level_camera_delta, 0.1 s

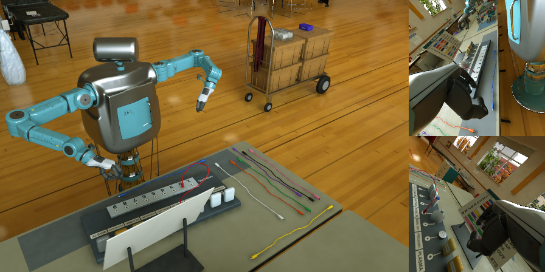R -366 952 1164, 35 93 -12, 87 -37 -32, 9, tips 17 30 106, 18 64 108, 7 44 74. L -21 939 1772, -15 99 9, 33 -4 94, 15, tips 17 -26 106, 17 -68 107, 6 -43 74. Base. Camera 1244, 0 53 85, 100 0 0

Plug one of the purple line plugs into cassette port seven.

R500500500500500500501t500499500i500500500m500500500 L501500501500500500499t500500500i500500500m500500500 B495542460
